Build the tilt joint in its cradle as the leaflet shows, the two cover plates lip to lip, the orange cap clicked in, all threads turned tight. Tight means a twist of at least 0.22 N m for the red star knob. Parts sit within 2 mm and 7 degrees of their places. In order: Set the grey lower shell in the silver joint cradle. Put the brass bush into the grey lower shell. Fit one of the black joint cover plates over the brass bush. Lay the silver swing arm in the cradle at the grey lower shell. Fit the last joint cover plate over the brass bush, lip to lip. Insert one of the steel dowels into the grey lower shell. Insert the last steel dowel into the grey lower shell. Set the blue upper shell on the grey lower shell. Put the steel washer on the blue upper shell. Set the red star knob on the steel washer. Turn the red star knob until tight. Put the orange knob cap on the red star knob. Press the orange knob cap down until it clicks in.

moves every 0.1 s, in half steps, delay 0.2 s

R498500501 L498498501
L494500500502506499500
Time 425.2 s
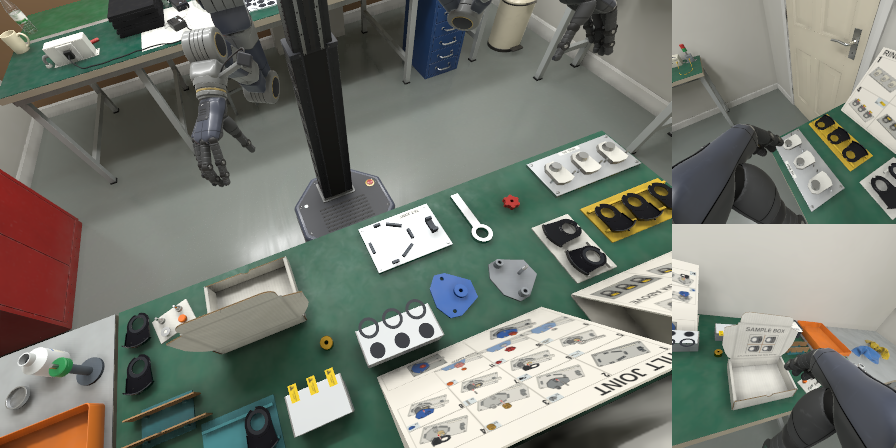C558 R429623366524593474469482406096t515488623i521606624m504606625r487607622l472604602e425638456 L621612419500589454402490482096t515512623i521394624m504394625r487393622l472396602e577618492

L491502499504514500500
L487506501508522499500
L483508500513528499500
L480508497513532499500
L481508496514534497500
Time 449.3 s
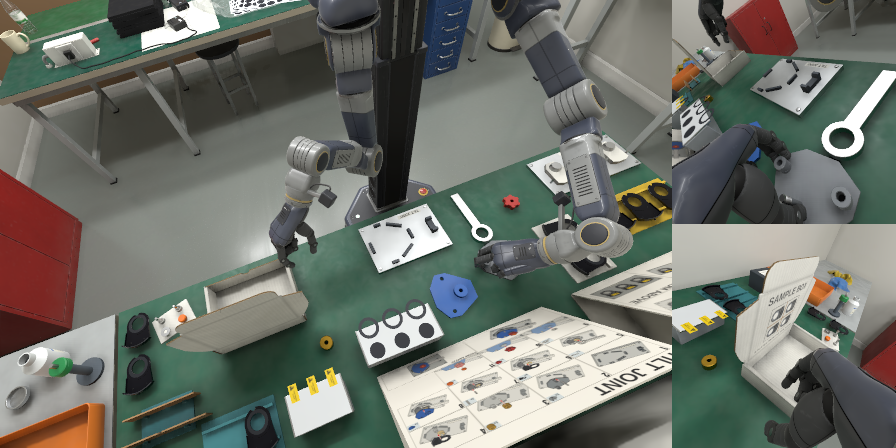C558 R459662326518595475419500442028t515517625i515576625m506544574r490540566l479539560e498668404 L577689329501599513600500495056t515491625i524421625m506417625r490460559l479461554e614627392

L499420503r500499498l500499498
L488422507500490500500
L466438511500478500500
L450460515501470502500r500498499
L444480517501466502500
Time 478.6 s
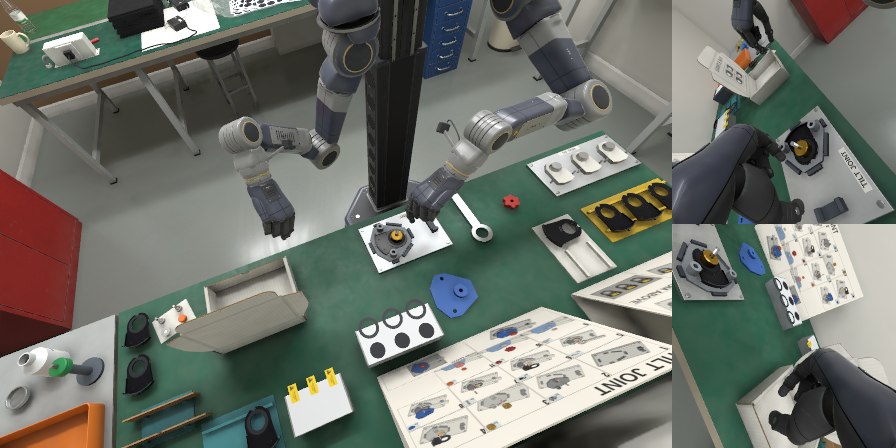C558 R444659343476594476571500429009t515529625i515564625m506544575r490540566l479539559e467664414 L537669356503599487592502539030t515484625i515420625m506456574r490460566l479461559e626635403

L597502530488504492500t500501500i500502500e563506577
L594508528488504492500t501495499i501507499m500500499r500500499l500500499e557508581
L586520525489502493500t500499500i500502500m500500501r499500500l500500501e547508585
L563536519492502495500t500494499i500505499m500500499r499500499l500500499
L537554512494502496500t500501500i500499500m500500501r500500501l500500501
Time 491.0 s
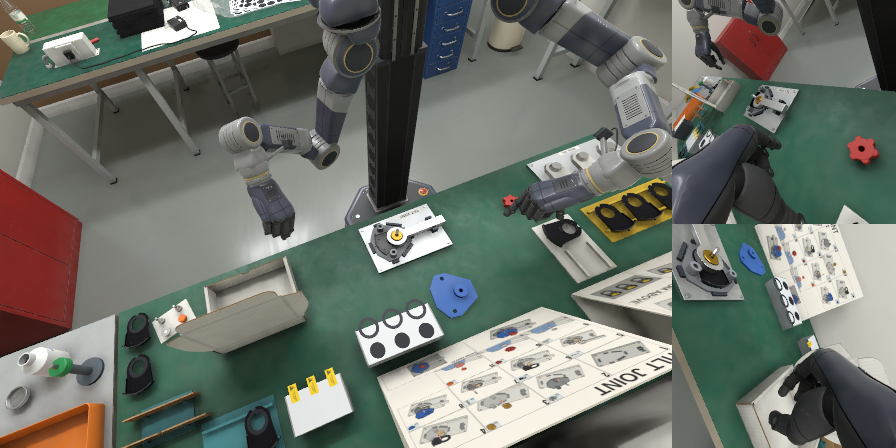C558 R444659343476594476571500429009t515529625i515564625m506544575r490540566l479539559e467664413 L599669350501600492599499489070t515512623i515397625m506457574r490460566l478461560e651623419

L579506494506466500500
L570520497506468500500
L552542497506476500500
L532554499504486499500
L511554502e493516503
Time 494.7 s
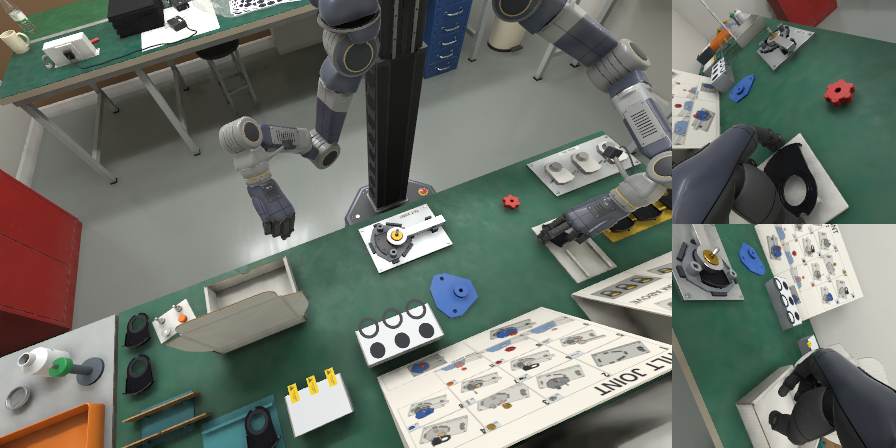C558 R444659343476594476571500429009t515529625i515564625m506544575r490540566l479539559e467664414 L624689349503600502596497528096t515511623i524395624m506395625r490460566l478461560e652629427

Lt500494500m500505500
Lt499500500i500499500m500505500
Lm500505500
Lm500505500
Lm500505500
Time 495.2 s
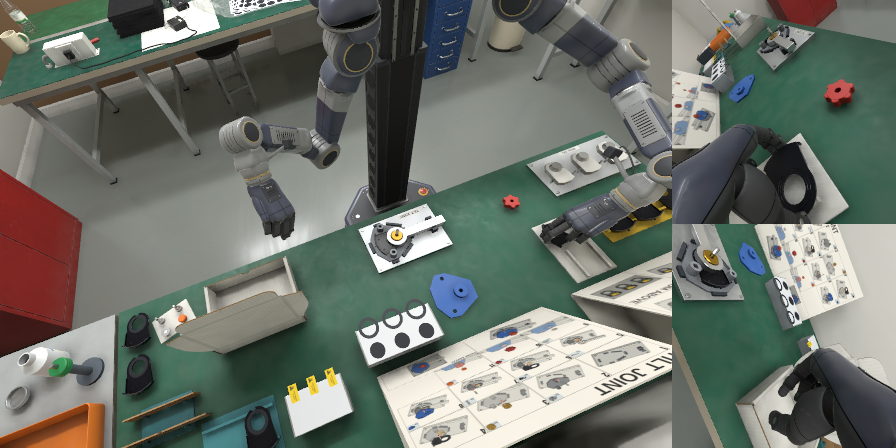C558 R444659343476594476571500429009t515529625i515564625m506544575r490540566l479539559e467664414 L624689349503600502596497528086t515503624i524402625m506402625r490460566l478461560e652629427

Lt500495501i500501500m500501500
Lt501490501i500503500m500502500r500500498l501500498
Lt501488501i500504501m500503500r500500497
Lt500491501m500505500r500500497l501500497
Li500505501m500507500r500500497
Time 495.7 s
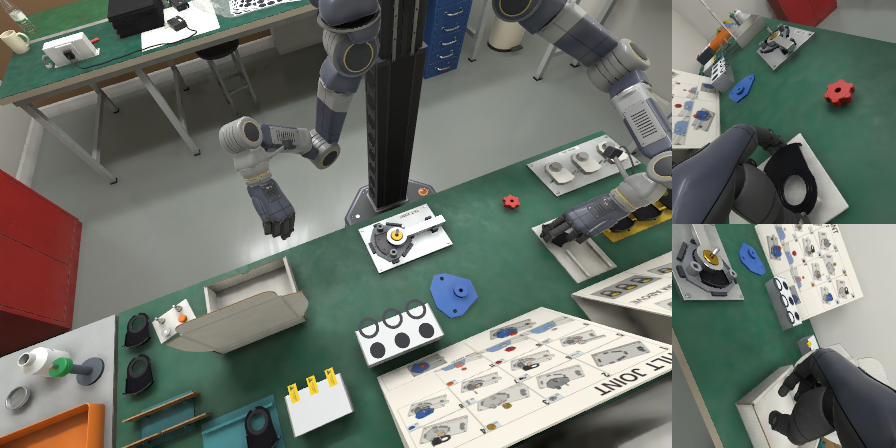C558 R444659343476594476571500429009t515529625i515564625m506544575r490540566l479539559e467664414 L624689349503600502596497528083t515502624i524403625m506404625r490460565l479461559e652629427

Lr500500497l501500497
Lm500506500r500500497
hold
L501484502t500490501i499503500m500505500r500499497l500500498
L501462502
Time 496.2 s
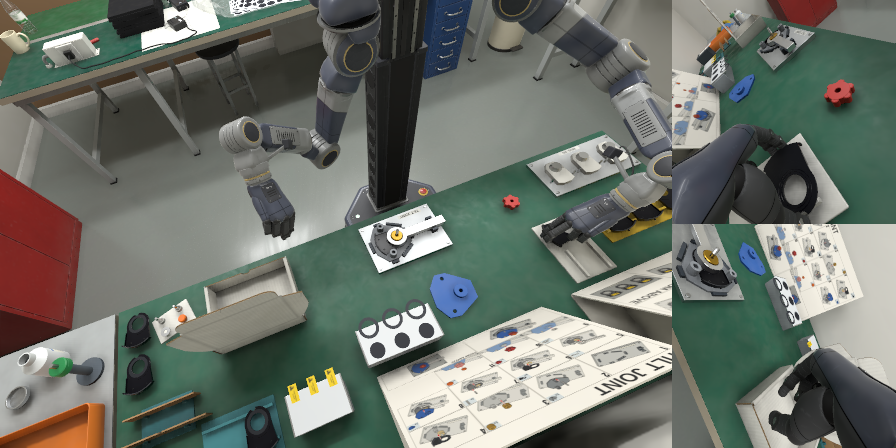C558 R444659343476594476571500429009t515529625i515564625m506544575r490540566l479539559e467664414 L624689349503600502596497528082t515502624i524404626m506405625r490460560l479461555e652629427

L499446503e515476499
L499440503501500502500r499499498l500499499e515472499
L501438502e512472498
L500436500e511470496
L499444503t499490501r500498499l500499499
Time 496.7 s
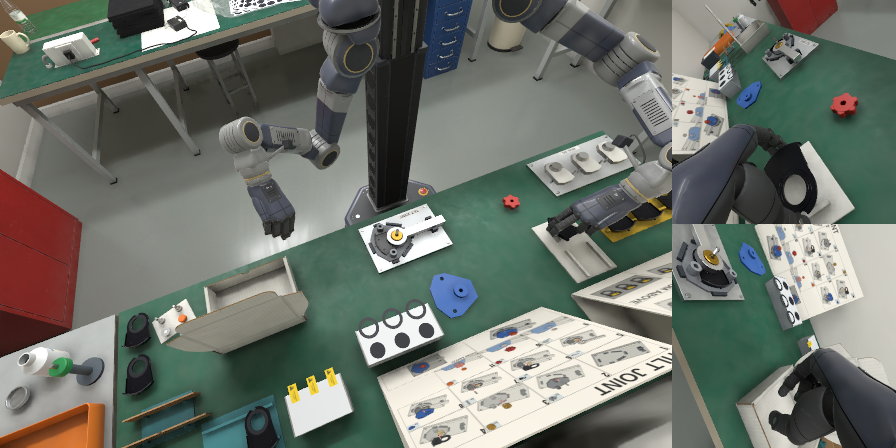C558 R444659343476594476571500429009t515529625i515564625m506544575r490540566l479539559e467664413 L624679349503600502596497528082t515502624i523404625m506405625r490459557l479460553e655625427

L499452503
L501468502
hold
hold
hold
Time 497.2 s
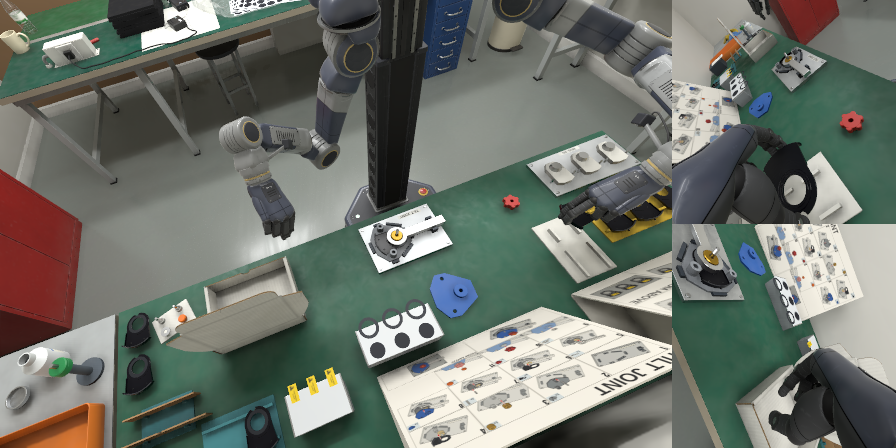C558 R444659343476594476571500429009t515529625i515564625m506544575r490540566l479539559e467664414 L624665349502600502596497528082t514502624i523404625m506405625r490457556l478459551e657619427

L499498503
L499498503 B499499500
B496493500
B490483500
B484473500
B479463500
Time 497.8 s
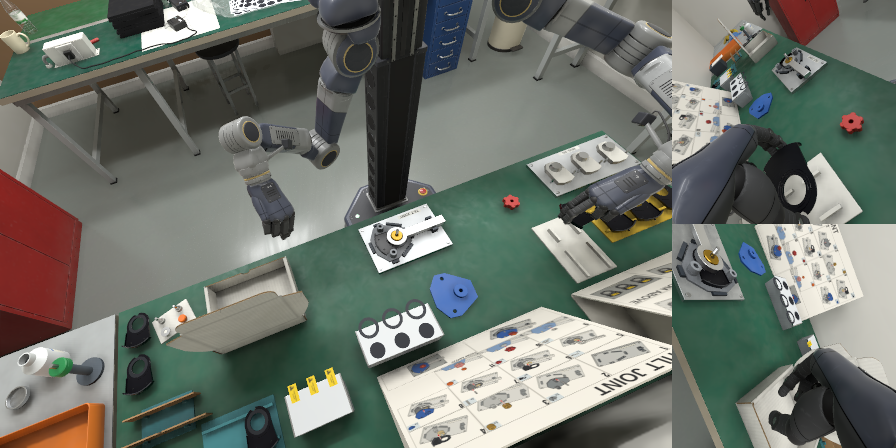C558 R444659343476594476571500429009t515529625i515564625m506544575r490540566l479539559e465664414 L624665349502600502596497528082t514502624i523404625m506405625r490457556l478459551e656619427

B474456499
B470450499
B468447500
B468445500
B468446500
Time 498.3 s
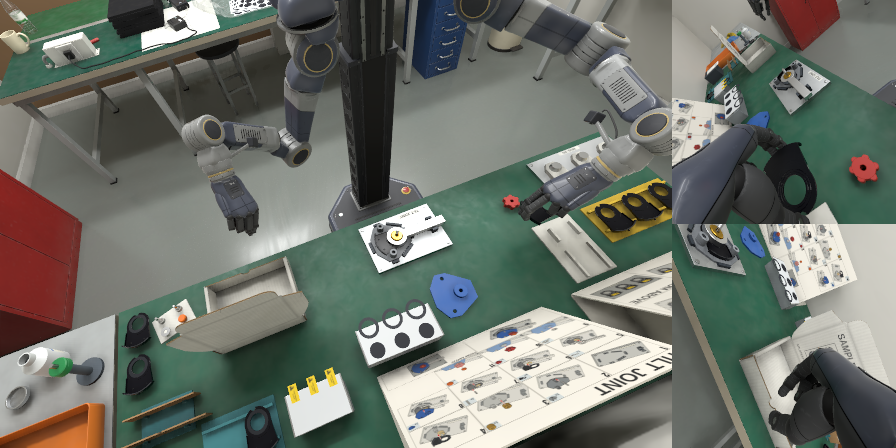C558 R419659348476594476570500429009t515529625i515564625m506544575r490540566l479539559e442664418 L599665353502600502596497528082t514502624i523404625m506405625r490457556l478459551e632619431

B469448500
B472452500
B476459499
B481467499
B486476500
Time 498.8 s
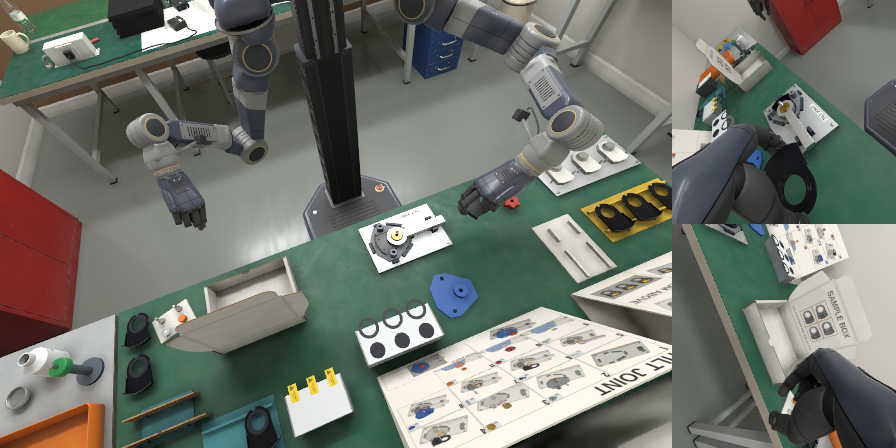C558 R386660353476594476571500429009t515529625i515564625m506544575r490540566l479539559e409664424 L566665359502600502596497528082t514502624i523404625m506405625r490457556l478459551e599619437

B492486500
hold
hold
hold
hold
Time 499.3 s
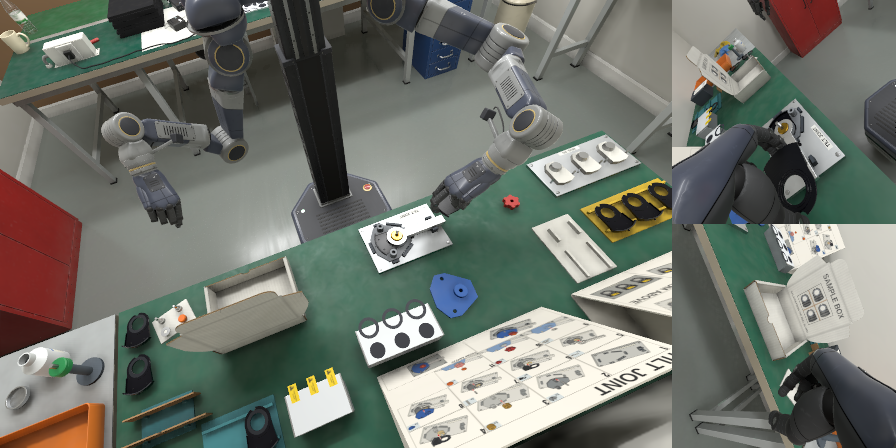C558 R373660356476594476570500429009t515529625i515564625m506544575r490540566l479539559e396664427 L552665361503600502596497528082t514502624i523404625m506405625r490457556l478459551e586619439

hold
hold
hold
Lt501491501i500504501l500499500
hold
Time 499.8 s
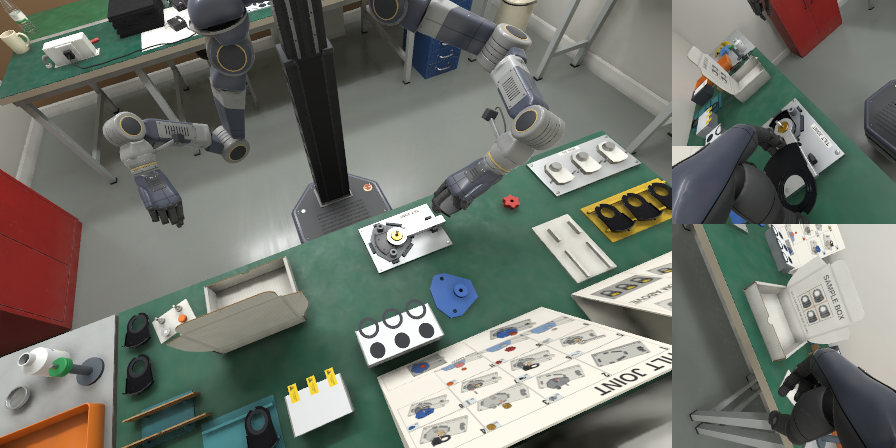C558 R373659356476594476570500429009t515529625i515564625m506544575r490540566l479539559e396664427 L553665361502600502596497528082t514502624i523404625m506405625r490457556l478459551e587619439

hold
R495504481 L477500496
R489508455 L452502486501500497500
R482514430 L427506476500500496500
R478518414 L412508471500502496500e476496454
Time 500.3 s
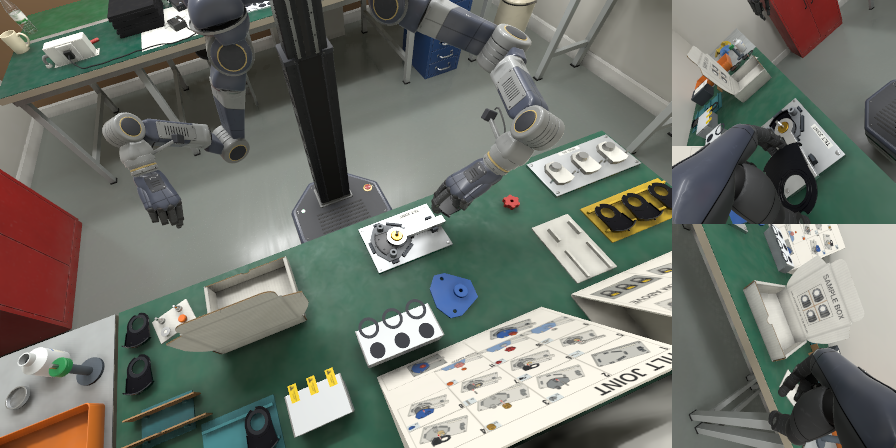C558 R373660354476594476570500429009t515529625i515564625m506544575r490540566l479539559e395664426 L552665361502600502596497528082t515502624i524404626m506405625r490457556l478458551e586619439

R478520408 L405508470500502496500e469494447
R479518405 L405508470500502496500e465494447
R479518405 L408514473e460496445
R480518407 L418520476501500497500e457502450
R480518407 L438536483501500497500
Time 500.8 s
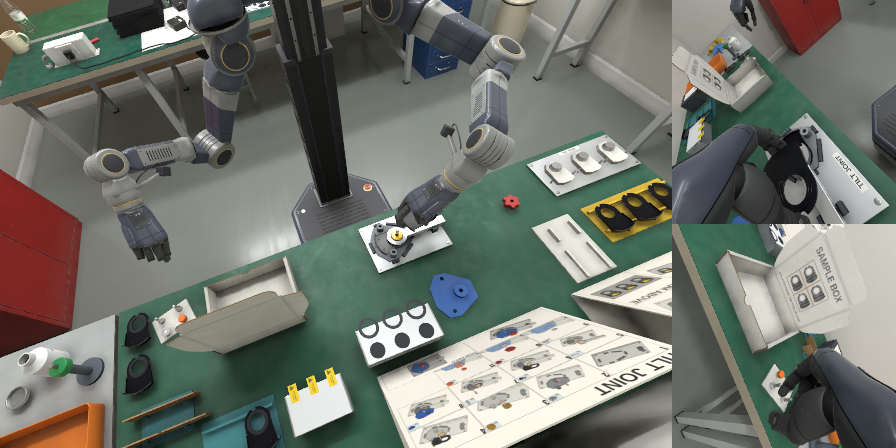C558 R368665331476594477570500429009t515529625i515564625m506544575r490540566l479539559e387658416 L529667353507600503596493526082t515502624i524404626m506405625r490457556l478458551e579619426

R480520409 L460550490499500498500
R484528418 L481550496
R485536433 L496542501
R490540457 L503524503
R497538480
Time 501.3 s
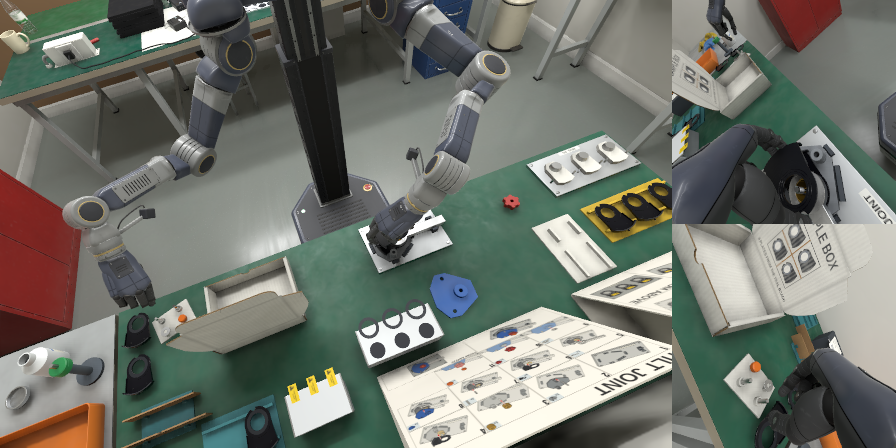C558 R362670308476594477570500429009t515529625i515564625m506544575r490540566l479539559e381647400 L514677348509600505596490526082t515502624i524404626m506405625r490457556l478458551e570622418

R499522496
R501506502
hold
hold
Lt499491501
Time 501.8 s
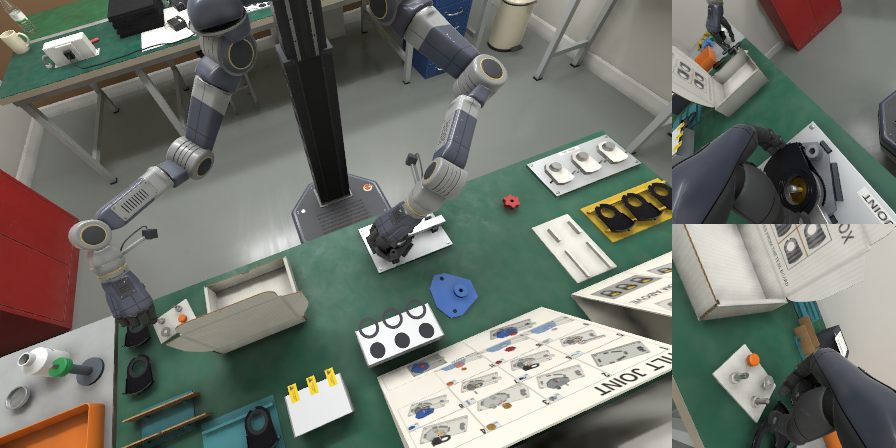C558 R360679299476594476570500429009t515529625i515564625m506544575r490540566l479539559e382645396 L514681348509600504596491526082t515502624i524404626m506405625r490457556l478458551e569624418

hold
hold
R501496504
hold
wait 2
R503512501
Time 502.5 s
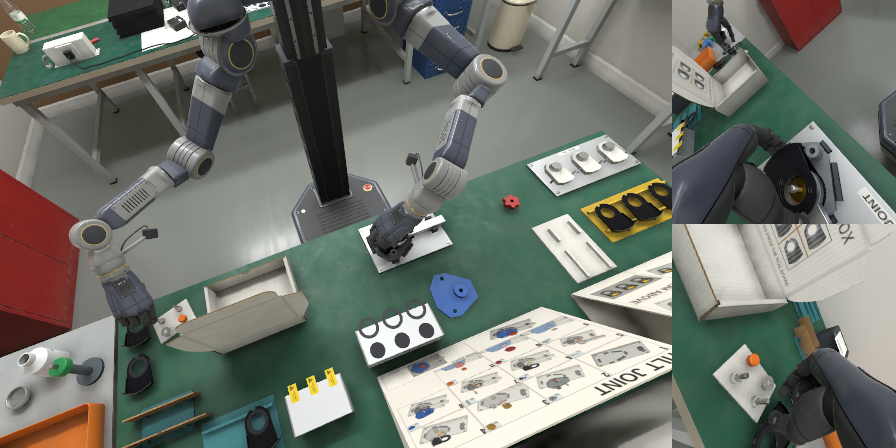C558 R361679299476594476570500429009t515529625i515564625m506544575r490540566l479539559e382646397 L514681348509600504596491526082t514502624i524404626m506405625r490457556l478458551e569624418

R504526500 L500500504500498500500
R505528502 L500504504
R503522503 L501508504
L503510501
R501502502 L501510502
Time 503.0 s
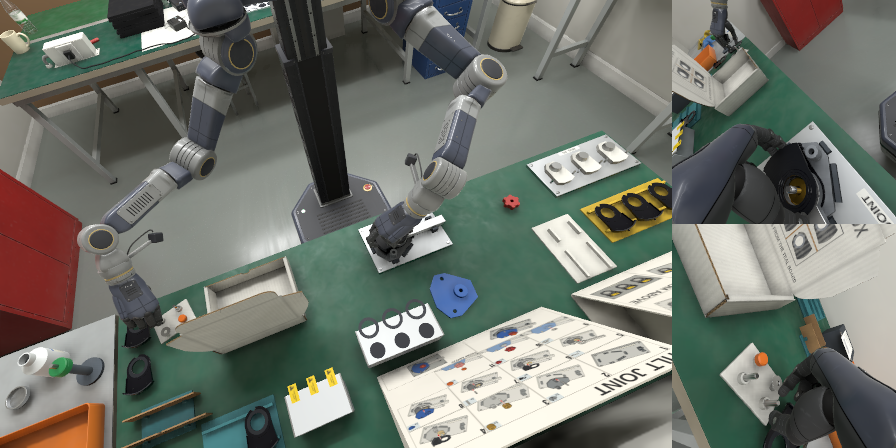C558 R361684299476594476570500429009t515529625i515564625m506544575r490540566l479539559e383647397 L514682348509600504596490527082t514502624i524404626m506405625r490457556l478458551e569624419

hold
hold
R501496504 Lt501491501
hold
hold
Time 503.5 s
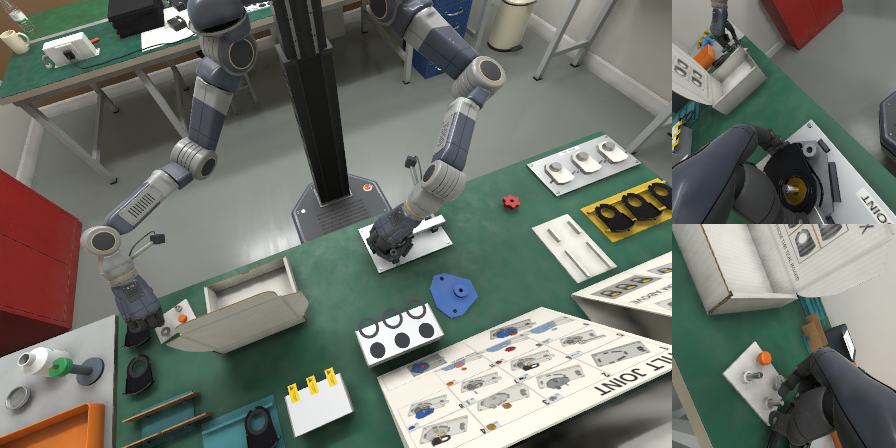C558 R361686299476594476570500429009t515529625i515564625m506544575r490540566l479539559e383647397 L514684348509600504596491527082t514502624i524404626m506405625r490457556l478458551e569625419

hold
L503500503
L503502503
hold
hold
Rt500507500i500495500 Lt500495500i500502500m500502500
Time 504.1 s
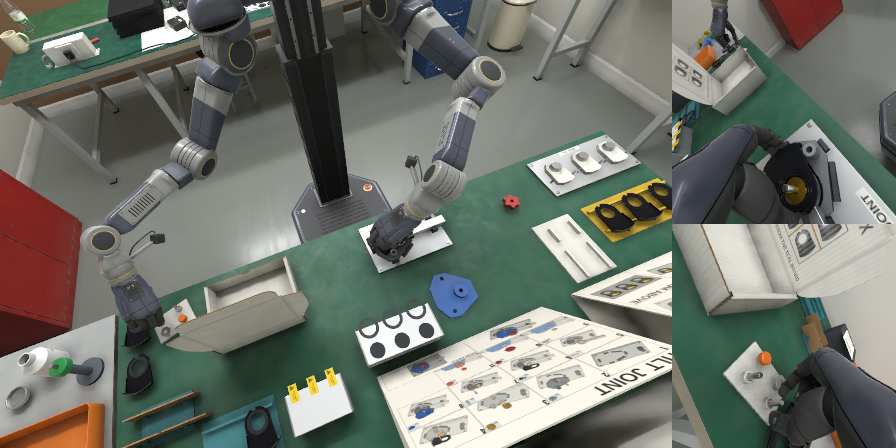C558 R361686299476594476570500429009t515529625i515564625m506544575r490540566l479539559e383647397 L514684348508600504596491527082t515502624i524404626m506405625r490457556l478458551e569626419

Lt500499500i500500501m500500501
Rt501506500i501495500 Lt500501500i500498500m500498500
Rt501506500i501494500 Lt500503500i500497500m500497500
Rt500505500 Lt500504501i500496500m500496500
Rt500501499i500498499 Lt500505500i500496499m500493500r500501502l500501501
Rt501505498i501495498m500500498r500500499l500500499 Li500498500r500500504l501502505
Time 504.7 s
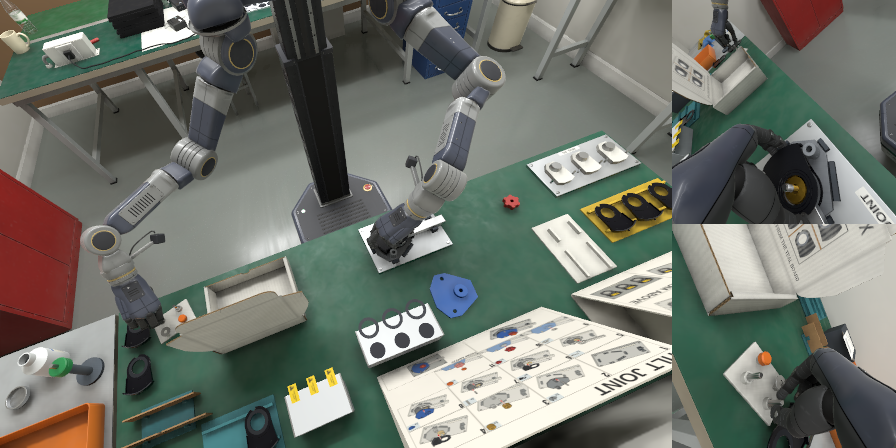C558 R361686299476594476570500429000t515536625i516558626m506544574r490540566l479539559e383647397 L514684348508600504596491527086t514504624i524402626m506404625r490457556l478458551e569626419

Rt501506498i501494498m500500497r500500497l500500497 Lr500501504l500501503
Rt501507498m500500497 Lr500503504l501502503
Rm500500497r500500497l500500498 Lr500503504l501502503
Rt500506498m500500497r500500497l500500498 Lr500501505
Ri501494498m500500497l500500498
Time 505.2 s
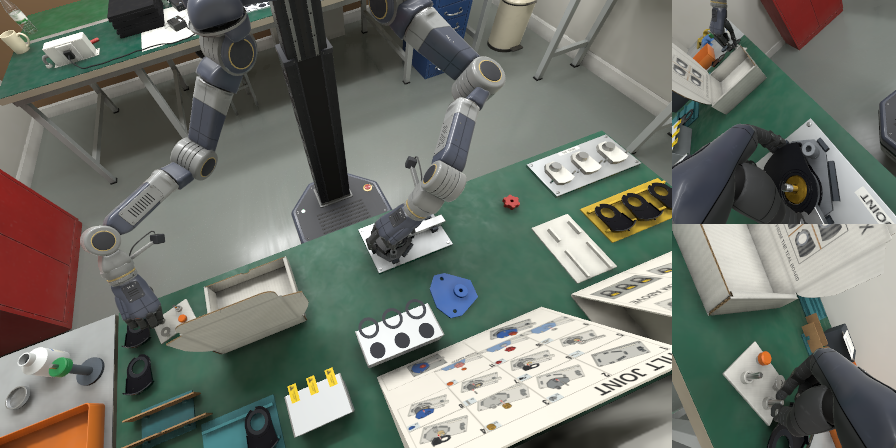C558 R361686299476594476570500429000t515538624i516557626m506544572r490540563l479540557e383647397 L514684348509600504596490527096t514509624i524398625m506397625r490459561l478460555e569626419

Lr500500502l500500502
R501484502m500500497r500501498l500501498 L501484504t501491500i500507500m500509500r500500501l500499502
R501460502 L501462504t501487500i500511500m500513500e509478495
R503436503 L506442500498496501500t500488500i500510499m500513500e513468495
R508420505 L515430494498488501500t500489500i500495500m500513501e517468500
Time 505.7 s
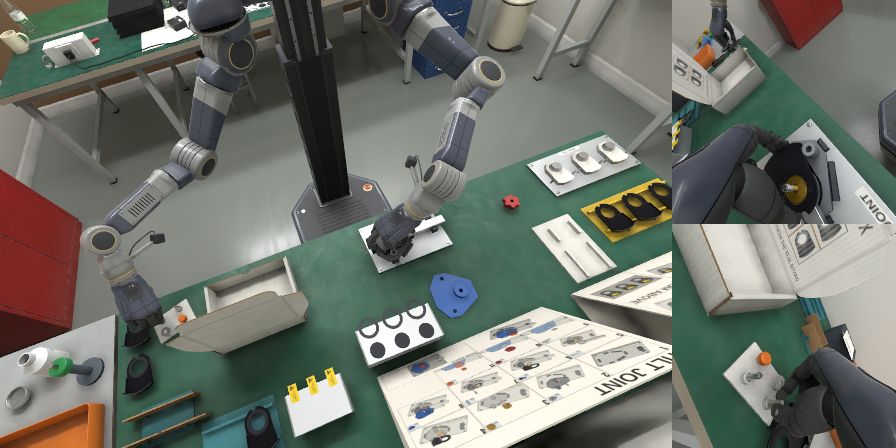C558 R361685299476594476570500429000t515538624i516556626m506544568r490540560l478540554e383647397 L514683348509600504596490527092t515506624i524400626m506399625r490460566l479461559e569625419

R531426514500498500500 L525438488496480500500t500487500i500491500m500512500e519474506
R561448526500496500500 L536462482493472498500t500498500i500501500m501500500e520484514
R584472536500494500500e516528526 L541480478491466499500t500497500i500510500m500498500r500500499l500500499e519492516
R595488541499492498500 L543490477491466499500i500501500m500504500r500500501l501500500e517496517
R597496542499492498500 L543492477491466499500t500497500i500504500m500505500e516492513
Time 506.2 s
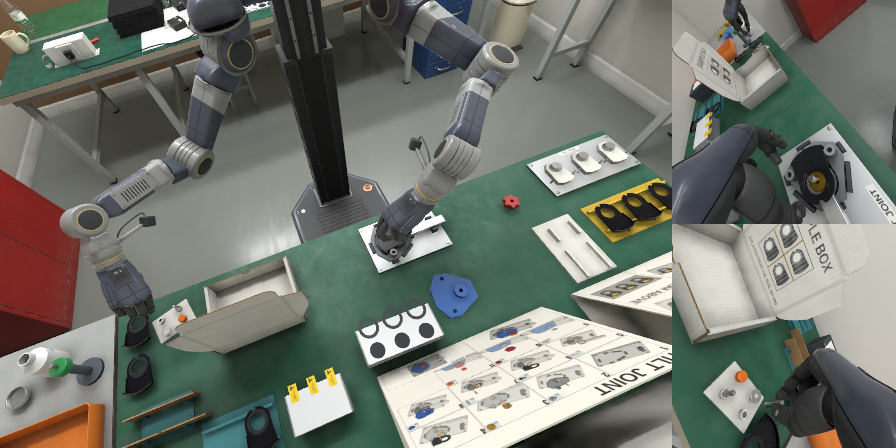C558 R368668302476594475571500430000t515538624i516556626m506544566r490541559l478541553e382646398 L519668345509600502591491540062t515488624i524403626m506418625r490460566l479461560e574618420

R597498540499492498500 L542492475492466497500t500497500i500509500m500505500r500500501l500500501e513492512
R598498540499490498500 L542492475492466497500t500497500i500509499m500503500
R598500540500490500500 L540492476492466497500t500497500i500509499
R597500542500492500500 L541492478492466495500t500499500i500499500r500500499
R597498542499492498500 L543492477492466495500t500494499i500501500m500504499r500500497l500500498
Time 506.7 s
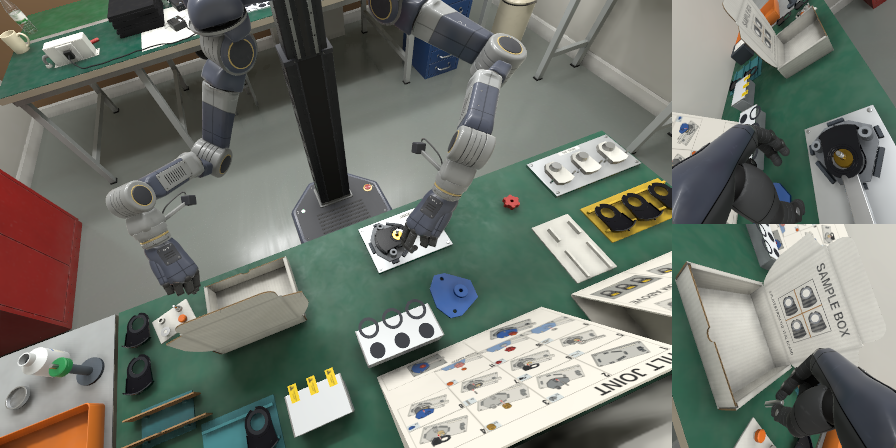C558 R394666312479594473577499436000t515538624i516556626m506544566r490541559l478541553e390656406 L530666338511599498573494568052t515485625i524415626m506422625r490460567l479461560e579616425

R597498542499492498500t502506498r500501500 L540492476493466494500t500501500i500501500m500501500r500500499l501500500
R597500540502492499500 L540492476493466494500t500497500i500505500m500502500l501500499e502480493
R597500540502492499500 L540492476493466494500t500502500i500503500m500498500r500500501l500500501
R597498540499490498500 L540492476495464493500t500498500i500501500m500499500
R597498542499490498500 L538490475495464493500t500501500i500503500r500500501
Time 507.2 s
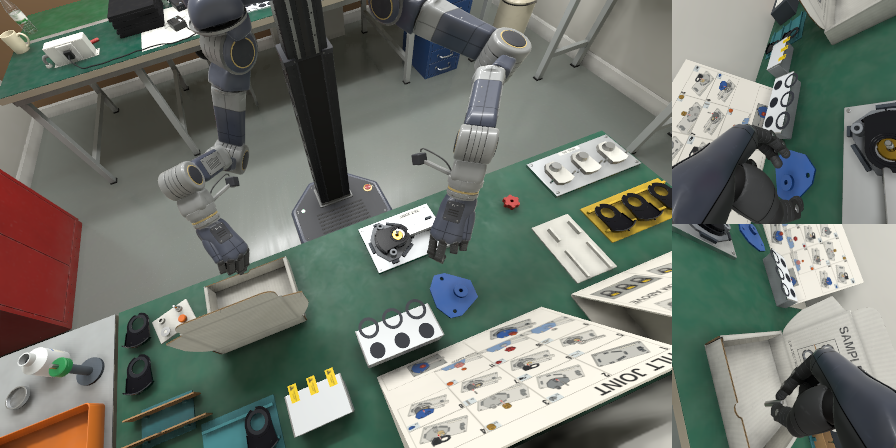C558 R421666323481594471581498442000t516538624i516556626m506544566r490542559l478541553e400663412 L542664330517599496547496588045t515483624i524419625m506424625r490460565l479461559e580613425

R597498540499492498500 L540490476495466491500
R597500540499492498500e517504504 L540492476495466491500i500502500
R597500540499492498500 L539492474495466493500
R595500541499492498500 L539492474497466493500
R597498542499492498500 L538494477498466490500
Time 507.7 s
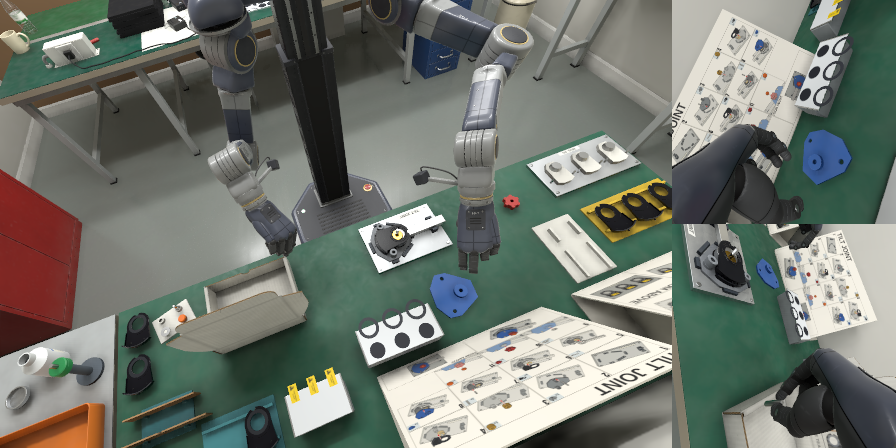C558 R448666334485594469586497449000t516538624i516556626m506544566r490542559l478541553e408666415 L554662323524597498515498599044t515483624i524423625m506423625r490460566l478461560e578610421

R597498540499492498500 L533498479497472493500
R597498540499490498500 L524502484498480494500
R595500541499490498500 L514504492499486496500
R595500541499492498500
R595500541499492498500e521484449 L501500502
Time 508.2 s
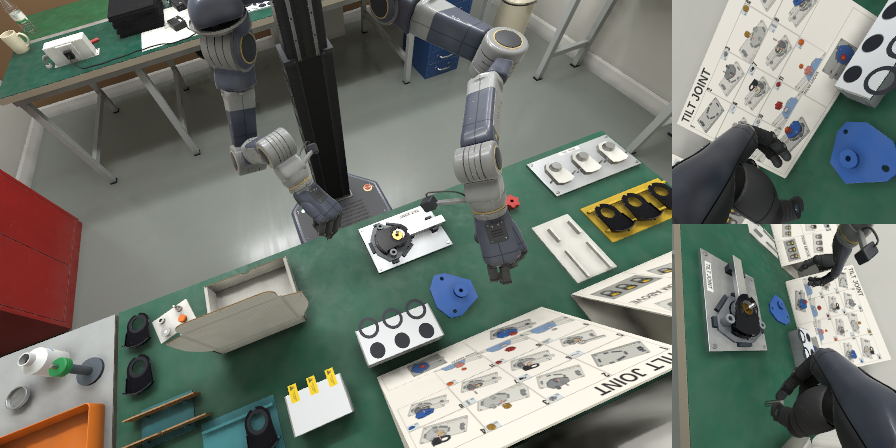C558 R475666345488594468589496456000t516538624i516556626m506544566r490542559l478541553e412666412 L563662317530595504487500599044t515483624i524423625m506423625r490460566l478461560e573608415

R595500541499492498500e527480447 Le499492496
R584508536499492498500 L499498503
R572522531499494498500
R549534522499496498500
R519540512
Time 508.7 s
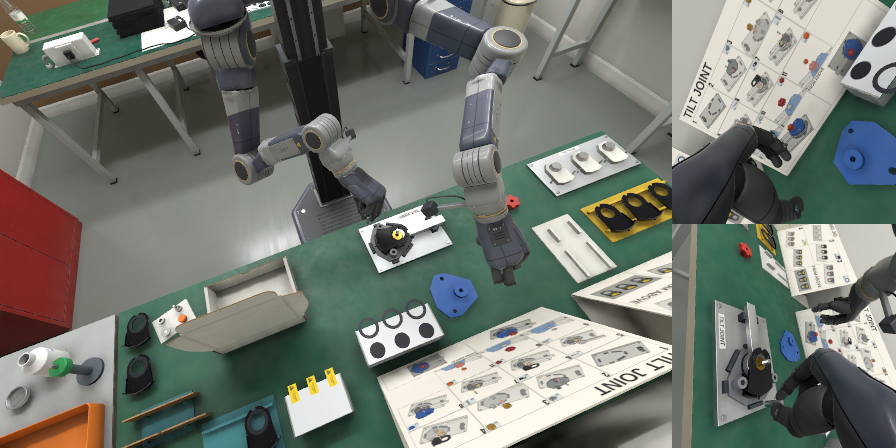C558 R499667354491594467592495462000t516538624i516556626m506544566r490542559l478541553e419662400 L564662316530595505484500599044t515483624i524423625m506423625r490460566l478461560e572607414

R501534504
R496516501
hold
R498500501
hold
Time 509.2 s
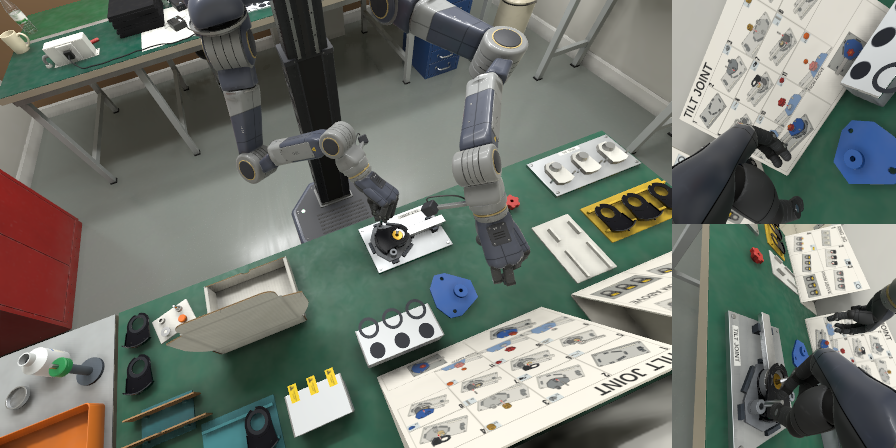C558 R507675358492594466593495464000t516538624i516556626m506544566r490542559l478541553e421663403 L564662317530595504485500599044t515483624i524423625m506423625r490460566l478461560e572607414

Rt500505499
R498498501
R496498500 L496498501
hold
hold
hold
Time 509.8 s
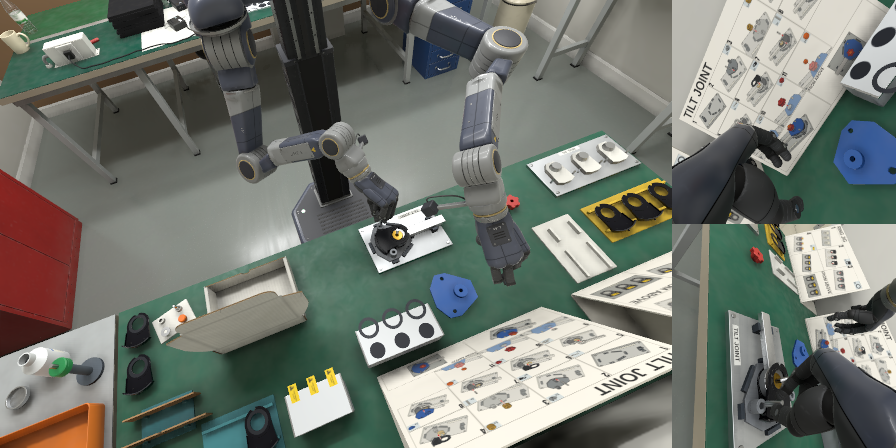C558 R507676358493594466593494464000t515537625i516556626m506544566r490542559l478541553e420663404 L564662317530595504485500599044t515483624i524423625m506423625r490460566l478461560e572607414

R498502501501500502500
R498504501501500504500
R499508503
R499512503
R499514503
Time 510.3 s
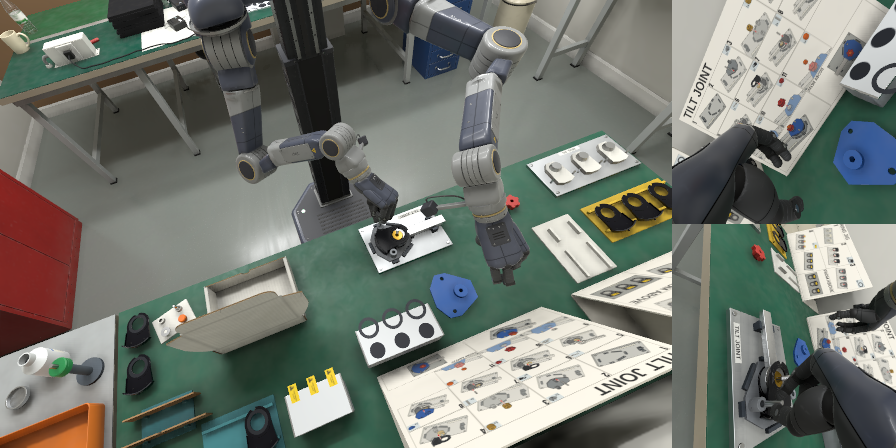C558 R507676357491594467593496464000t515537625i516556626m506544566r490542559l478541553e421663403 L564662317530595504485500599044t515483624i524423625m506423625r490460566l478461560e572607414

R499514503
R498514501
R498514501
R499508503
hold
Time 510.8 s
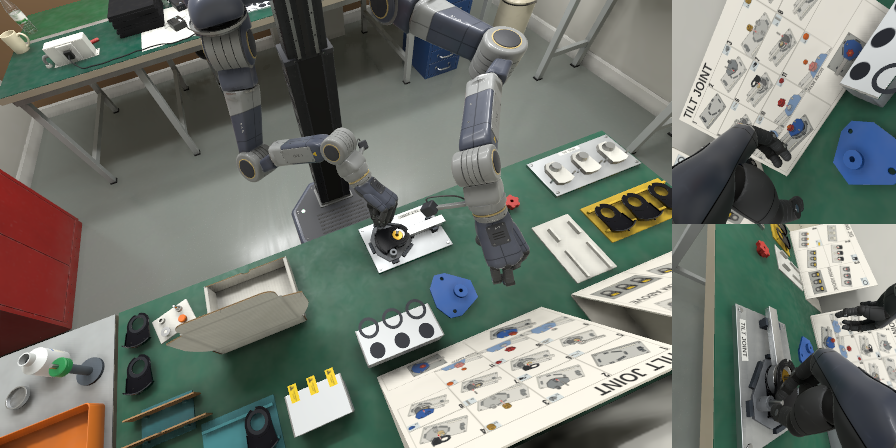C558 R507680358491594467593496464000t515537625i516556626m506544566r490542559l478541553e420664405 L564662317530595504485500599044t515483624i524423625m506423625r490460566l478461560e572607414

hold
hold
Rt501503499i500497499
Rt501500500i500499500
Rt500498500i500502500
Rt500497500i500503500
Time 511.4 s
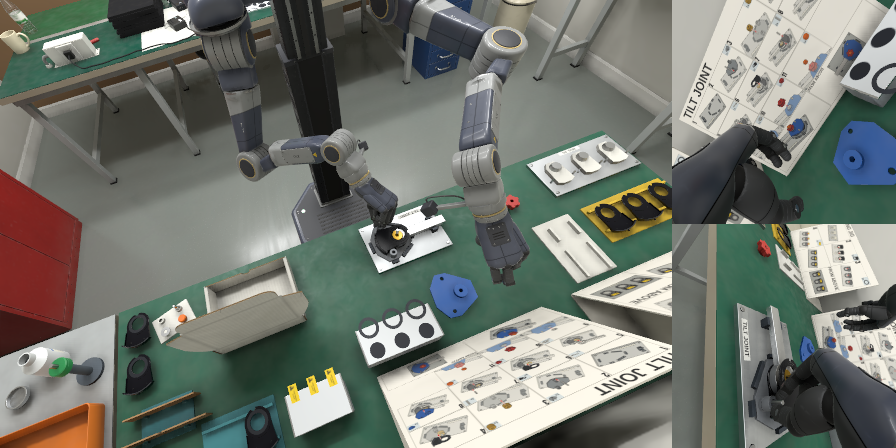C558 R507681358491594467593496464000t515537625i516556626m506544566r490542559l478541553e420665406 L564662317530595504485500599044t515483624i524423625m506423625r490460566l478461560e572607414

Rt500496500i500504500
Rt500494500i499506500m500500502r500500502l500500501
Ri499505500r500500503l500500502
Rm500500502r499500503
Rm500500502l500500502
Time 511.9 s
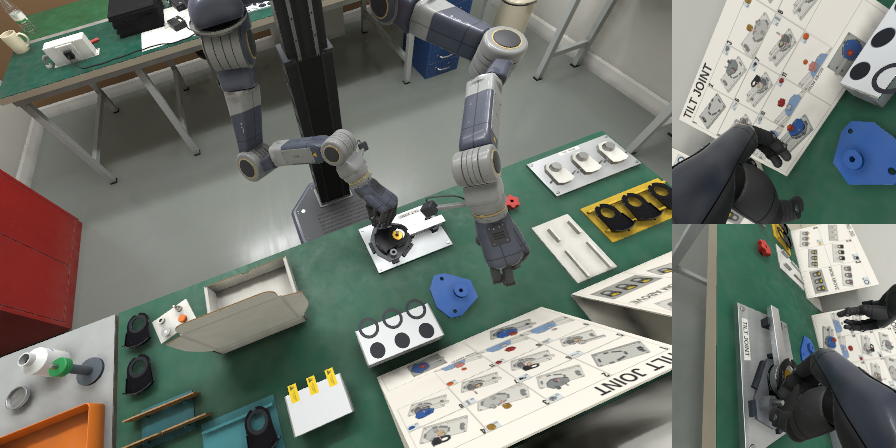C558 R507681358491594467593496464007t515531625i516562626m506544567r490542560l478541554e420665406 L564662317530595504485500599044t515483624i524423625m506423625r490460566l478461560e572607414

Rm500500502r500500502
Rm500500502r500500502l500500502
Rm500500502r500500502
Rm500500502l500500502
Rm500500502r500499501
Rm500500502r500499501
R498486501m500500502l501499501
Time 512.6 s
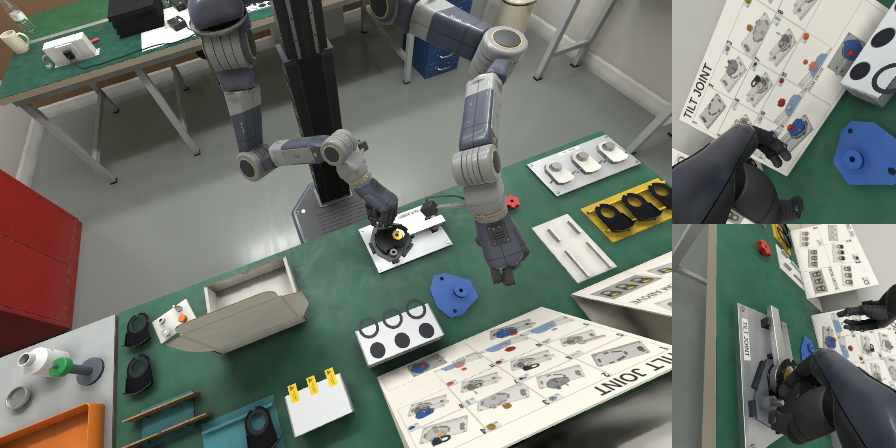C558 R507681358491594467593496464010t515529625i516564626m507544572r490542565l478540558e420665406 L564662317530595504485500599044t515483624i524423625m506423625r490460566l478461560e572607414

R496460500r500499501
R476448492
R441458480500502500500
R411474469500504500500
R399488466500504500500e466512539
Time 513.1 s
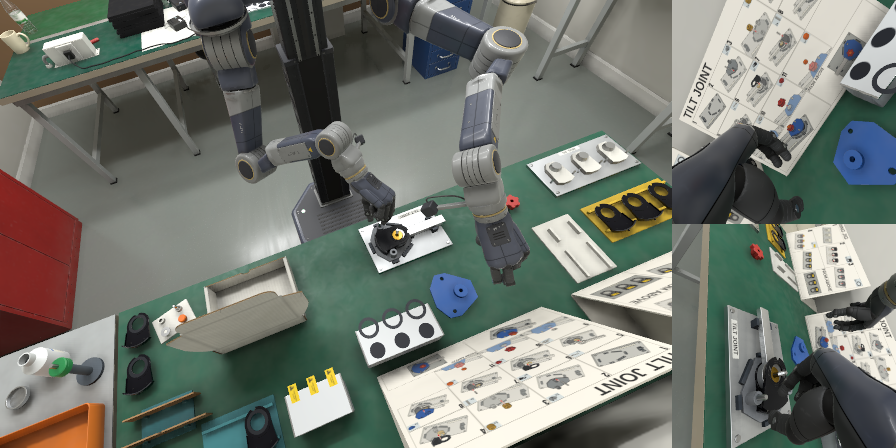C558 R503673356491594467593496464010t515529625i515564626m507544574r490540566l479540559e420663403 L564662317530595504485500599044t515483624i524423625m506423625r490460566l478461560e572607414

R394496463501504502500e471510541
R394500463501506502500e480508542
R396500463501506502500
R397500464501504502500
R396498463501504502500
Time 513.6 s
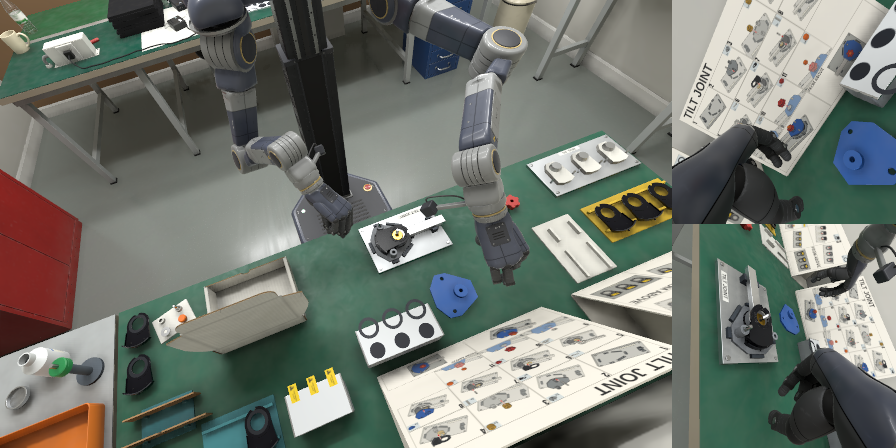C558 R475671346489594468591497460010t515529625i515564626m507544574r490540566l479540559e412666415 L564662317530595504485500599044t515483624i524423625m506423625r490460566l478461560e572607414

R396500463501506502500
R396500463
R396500463501504502500
R396498463499506503500
R397498464501506502500
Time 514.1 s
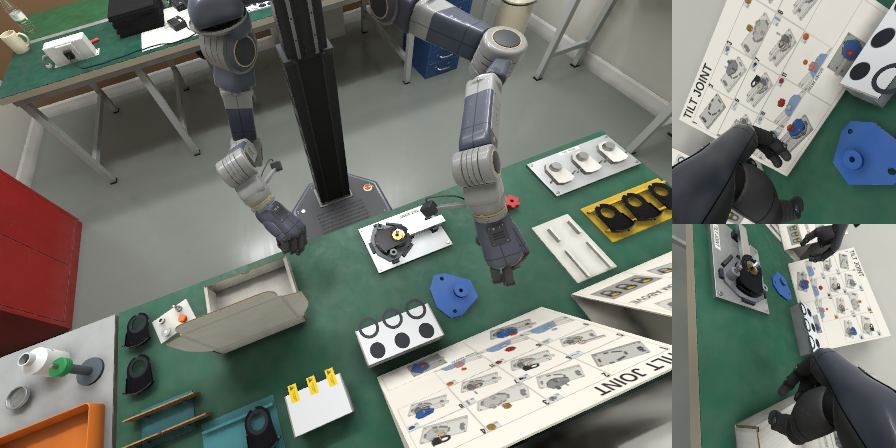C558 R450671336487594468590497456010t515529625i515564626m507544574r490540566l479540559e409667419 L564662317530595504485500599044t515483624i524423625m506423625r490460566l478461560e572607414

R397498464500504500500e460484479
R396498463500504500500
R396500463499506503500
R397500464499506503500
R397498464501504502500
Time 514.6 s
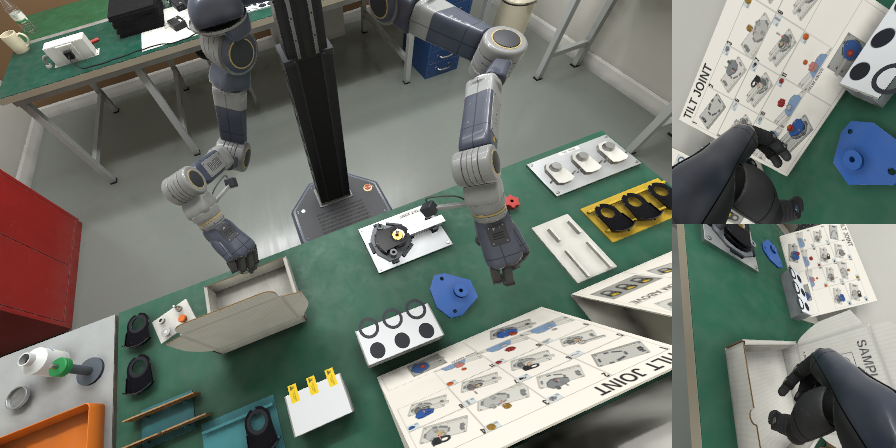C558 R418671325485594469588498452010t515529625i515564626m507544574r490540566l479540559e400664415 L564662316530595504485500599044t515483624i524423625m506423625r490460566l478461560e572607414

R397498464501504502500
R398498464498506501500
R398498464498506501500e455464472
R401504465501504502500
R407516469501504502500
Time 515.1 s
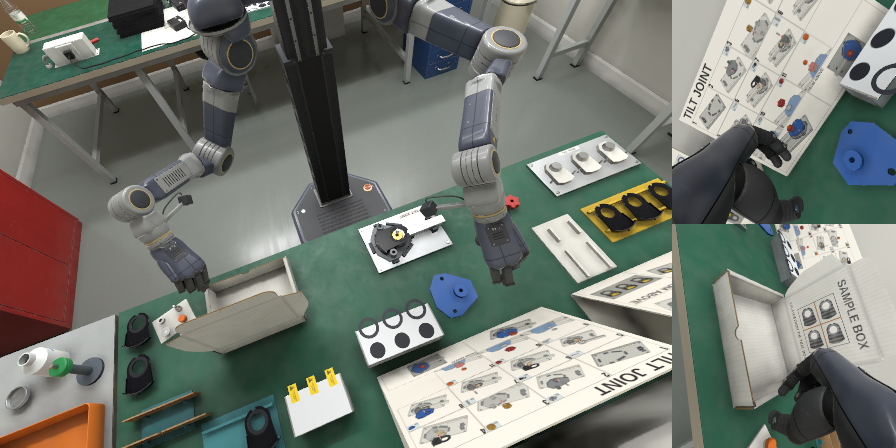C558 R392671315483594470586499448010t515529625i515564626m507544574r490540566l479540559e390657408 L564662316531595504485500599044t515483624i524423625m506423625r490460566l478461560e572607414

R431528475498504501500
R461538487
R484532497
R496516501
hold
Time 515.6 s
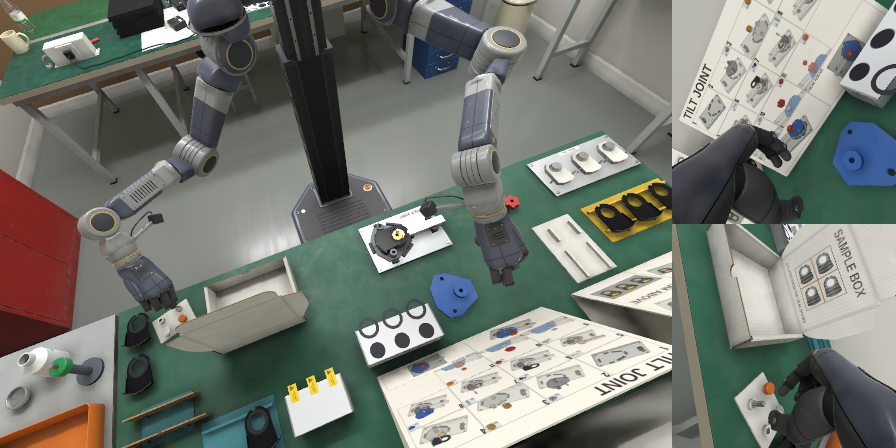C558 R371677307482594471584499446010t515529625i515564626m507544574r490540566l479540559e382649402 L564662316531595504485500599044t515483624i524423625m506423625r490460566l478461560e572607414

hold
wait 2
R503496503
R506496504
hold
hold
